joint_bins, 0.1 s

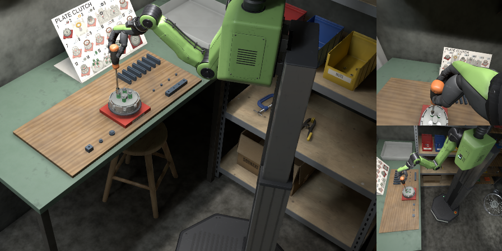R joints 15 9 120 -94 50, 547 -204 1163, 26 31 -91, 76 -66 -1, 23, tips 14 24 125, 24 63 126, 6 62 125, -10 43 56. Torso joints 928. Base. Camera -8 1325 2317, 12 -72 -69, -98 -20 4

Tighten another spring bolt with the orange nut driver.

128 128 128 128 128 69 128 127 128 128 129 128 128 130 128 128 128 128 128 128 128 128
